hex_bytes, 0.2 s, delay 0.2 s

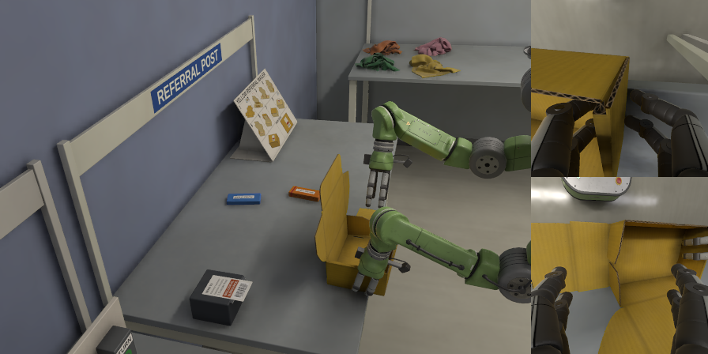R 296 828 1301, -14 93 -34, -28 -36 -89, 126, tips 19 -73 147, 18 73 148, -18 72 147, -18 -73 147. L 214 939 1046, -17 95 27, -36 19 -91, 17, tips 18 20 145, 18 -13 142, -18 -14 143, -18 14 144. Base. Camera 1763, -3 49 87, 100 6 0

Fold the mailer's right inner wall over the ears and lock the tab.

86B57379D8067FA8360008008008008008008008008008008008008007CB7D781774A8B77D75B98028997FE80075F80480077880880087F808800800800
